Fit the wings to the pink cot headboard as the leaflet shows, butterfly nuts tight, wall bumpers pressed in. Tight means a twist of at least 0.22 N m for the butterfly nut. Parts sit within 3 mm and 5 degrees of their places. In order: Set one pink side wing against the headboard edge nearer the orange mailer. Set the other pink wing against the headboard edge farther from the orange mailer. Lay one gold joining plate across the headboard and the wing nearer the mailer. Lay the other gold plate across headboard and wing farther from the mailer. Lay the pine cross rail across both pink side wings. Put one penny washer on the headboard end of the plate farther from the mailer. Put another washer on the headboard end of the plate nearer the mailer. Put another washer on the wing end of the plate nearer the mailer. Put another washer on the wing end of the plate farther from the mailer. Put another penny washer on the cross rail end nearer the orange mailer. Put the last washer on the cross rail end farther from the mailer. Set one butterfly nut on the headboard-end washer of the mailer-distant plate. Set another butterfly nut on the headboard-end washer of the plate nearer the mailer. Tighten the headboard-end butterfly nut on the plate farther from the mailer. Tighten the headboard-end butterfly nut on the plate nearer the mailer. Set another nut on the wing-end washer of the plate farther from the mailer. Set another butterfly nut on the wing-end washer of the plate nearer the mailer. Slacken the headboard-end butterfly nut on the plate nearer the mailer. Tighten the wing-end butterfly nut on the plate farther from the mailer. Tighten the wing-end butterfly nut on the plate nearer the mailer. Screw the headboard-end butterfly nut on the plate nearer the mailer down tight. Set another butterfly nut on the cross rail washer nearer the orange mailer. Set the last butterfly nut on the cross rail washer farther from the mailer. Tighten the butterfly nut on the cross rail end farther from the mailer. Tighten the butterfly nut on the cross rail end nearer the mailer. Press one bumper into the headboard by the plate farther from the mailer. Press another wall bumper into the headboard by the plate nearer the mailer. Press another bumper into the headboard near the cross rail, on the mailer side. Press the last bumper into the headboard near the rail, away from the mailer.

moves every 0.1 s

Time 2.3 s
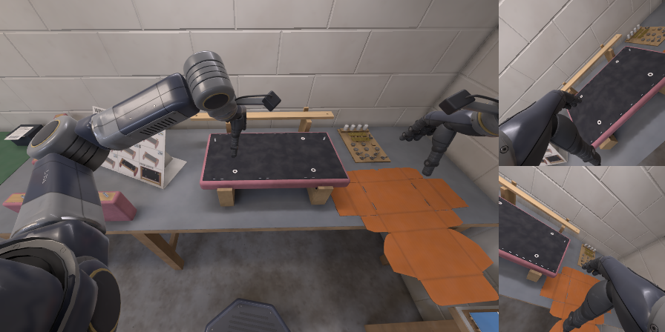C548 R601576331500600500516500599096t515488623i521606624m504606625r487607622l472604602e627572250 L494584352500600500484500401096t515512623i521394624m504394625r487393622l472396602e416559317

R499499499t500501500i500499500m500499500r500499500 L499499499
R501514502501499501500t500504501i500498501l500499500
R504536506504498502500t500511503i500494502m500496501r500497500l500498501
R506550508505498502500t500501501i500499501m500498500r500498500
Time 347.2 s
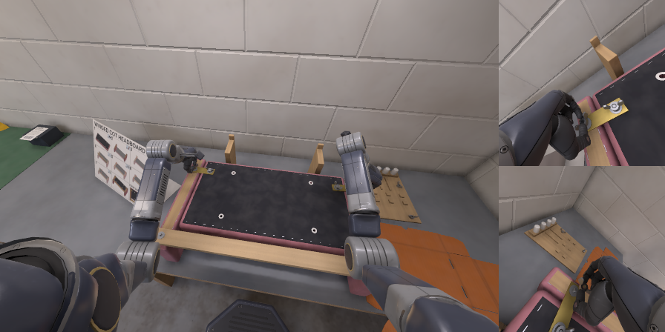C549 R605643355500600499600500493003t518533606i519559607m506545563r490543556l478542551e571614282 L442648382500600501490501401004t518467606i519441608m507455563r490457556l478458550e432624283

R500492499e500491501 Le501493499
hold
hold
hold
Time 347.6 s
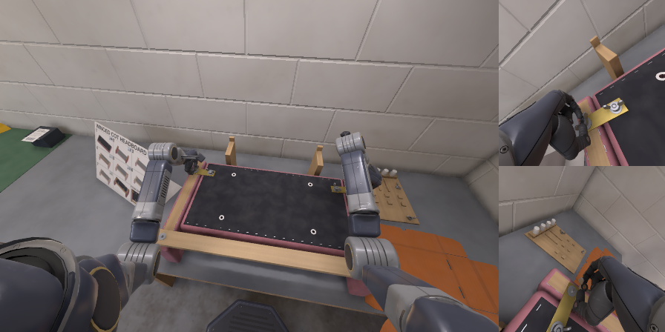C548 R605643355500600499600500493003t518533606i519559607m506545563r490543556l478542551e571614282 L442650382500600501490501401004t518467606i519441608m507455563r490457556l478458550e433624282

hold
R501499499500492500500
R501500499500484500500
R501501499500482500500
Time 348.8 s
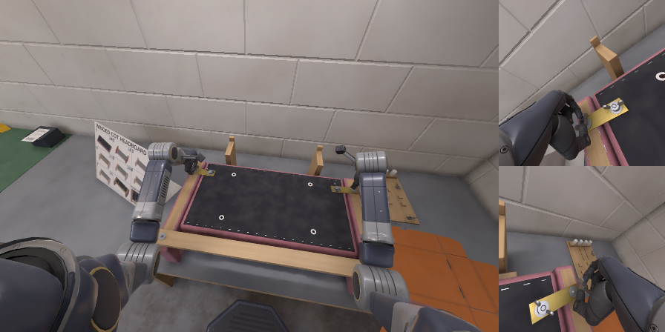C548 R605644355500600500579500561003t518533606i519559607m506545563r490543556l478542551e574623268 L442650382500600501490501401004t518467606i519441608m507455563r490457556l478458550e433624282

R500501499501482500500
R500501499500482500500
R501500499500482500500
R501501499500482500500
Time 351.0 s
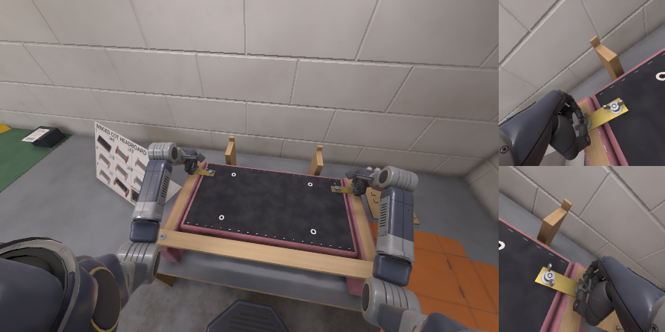C548 R605651356500600500525500597003t518533606i519559607m506545563r490543556l478542551e577625261 L442650382500600501490501401004t518467606i519441608m507455563r490457556l478458550e433624282

R500500499500503500500
R501500499500519500500
R501500499500537500500
R500500499500544500500e492498511
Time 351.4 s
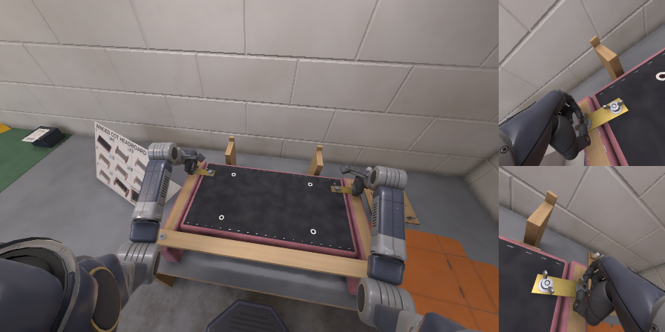C548 R605652356500600500552500585003t518533606i519559607m506545563r490543556l478542551e574626261 L442650382500600501490501401004t518467606i519441608m507455563r490457556l478458550e432624282

R500499500500545500500
R501499500500546500500
R501499499500546499500
R500499499499545499500
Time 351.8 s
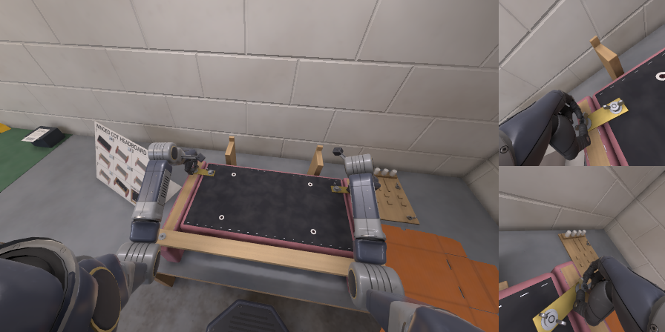C548 R606652356500600500595500532003t518533606i519559607m506545563r490543556l478542551e571622271 L442650382500600501490501401004t518467606i519441608m507455563r490457556l478458550e433624282

R500498499500542500500
R500496499500526500500
R500495499500509500500
R501496499
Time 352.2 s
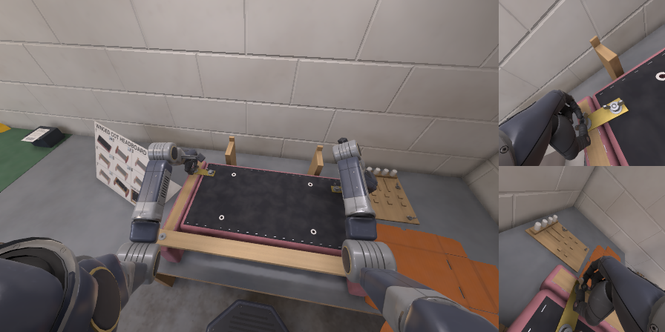C548 R606651355500600500600500492003t518533606i519559607m506545563r490543556l478542551e569616280 L443650382500600501490501401004t518467606i519441608m507455563r490457556l478458550e433624282

hold
hold
hold
R500499499
R500497499
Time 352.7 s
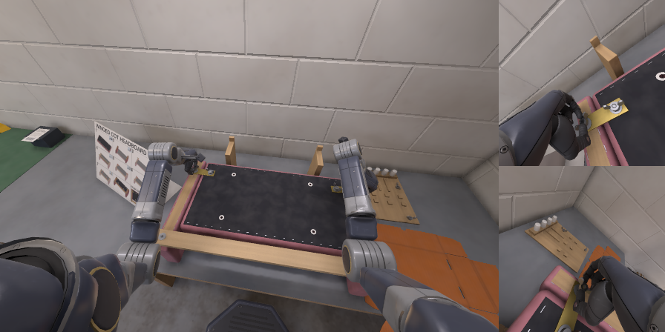C548 R606650355500600500600500492003t518533606i519559607m506545563r490543556l478542551e569616281 L442650382500600501490501401004t518467606i519441608m507455563r490457556l478458550e433624282

hold
hold
hold
R501496499
R501494499500499500500
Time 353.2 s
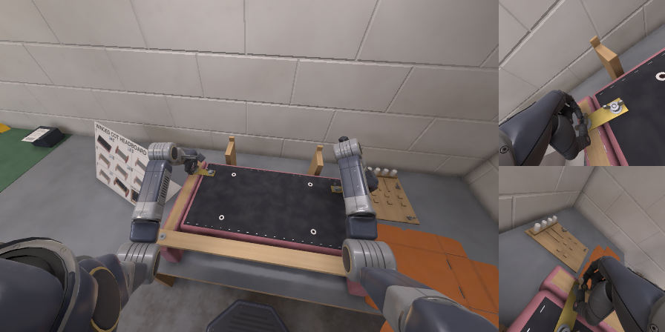C548 R606649355500600500600500492003t518533606i519559607m506545563r490543556l478542551e570615281 L442650382500600501490501401004t518467606i519441608m507455563r490457556l478458550e433624282

R500495499500492500500
R500499499500485500500
R500501499500483500500
R500500499500482500500
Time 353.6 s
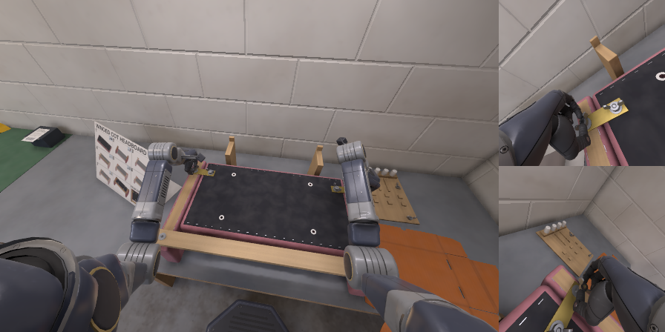C548 R606648355500600500600500507003t518533606i519559607m506545563r490543556l478542551e570618277 L443650382500600501490501401004t518467606i519441608m507455563r490457556l478458550e433624282

R500500499500482500500
R500501500500482500500
R501500500500482500500
R501500499501482500500
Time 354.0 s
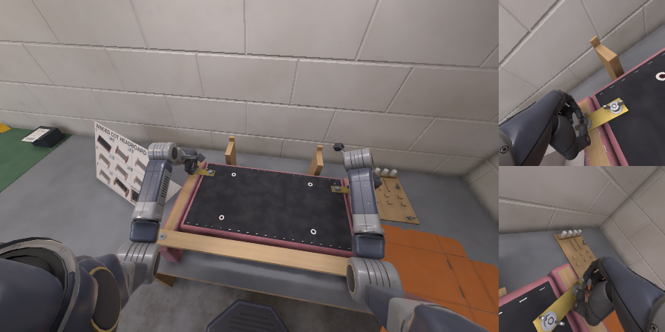C548 R606648356500600499593500538003t518533606i519559607m506545563r490543556l478542551e571622271 L442650382500600501490501401004t518467606i519441608m507455563r490457556l478458550e433624282

R500500499501482501500
R500501499500482500500
R500501499500482500500
R500500499500483500500
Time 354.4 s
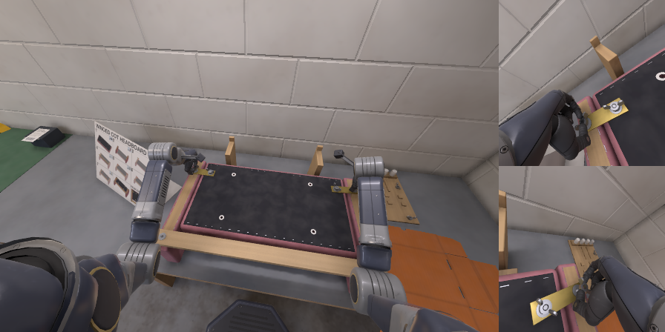C548 R605648356500600500580500559003t518533606i519559607m506545563r490543556l478542551e572624266 L442650382500600501490501401004t518467606i519441608m507455563r490457556l478458550e433624282

R500500499500483500500e507501492
R500500500501482500500
R501500499501482501500
R500501499500482501500
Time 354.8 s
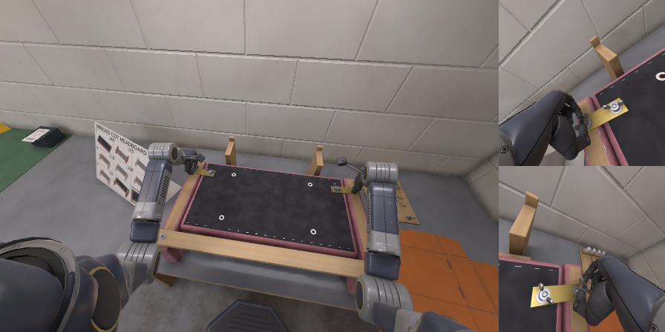C548 R605649356500600500559500581003t518533606i519559607m506545563r490543556l478542551e575625262 L442650382500600501490501401004t518467606i519441608m507455563r490457556l478458550e433624282

R501500499500482500500
R500500499500482500500
R500500499500482500500
R500501499500484500500
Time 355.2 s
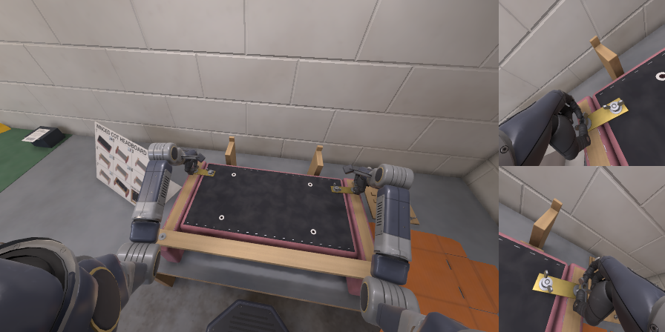C548 R605649356500600500534500594003t518533606i519559607m506545563r490543556l478542551e577625261 L442650382500600501490501401004t518467606i519441608m507455563r490457556l478458550e433624282

R500500499500490500500
hold
hold
hold
R501501500
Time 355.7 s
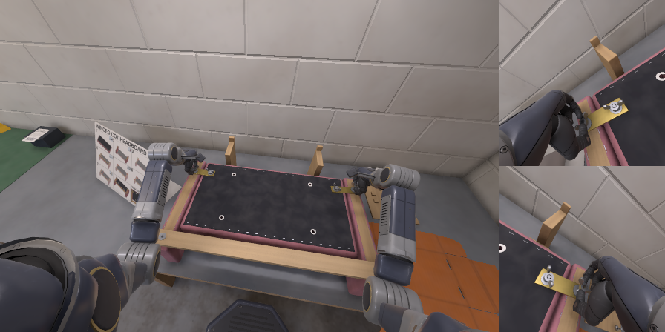C548 R605649356500600500525500597003t518533606i519559607m506545563r490543556l478542551e578625261 L442650382500600501490501401004t518467606i519441608m507455563r490457556l478458550e433624282

R501503500
R501503499
R500504499
R500504499
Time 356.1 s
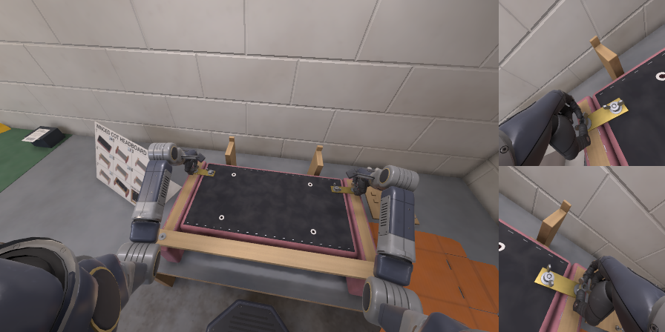C548 R605651356500600500525500597003t518533606i519559607m506545563r490543556l478542551e578625261 L442650382500600501490501401004t518467606i519441608m507455563r490457556l478458550e433624282

R500503499
R500503499
R500503499
R500502499
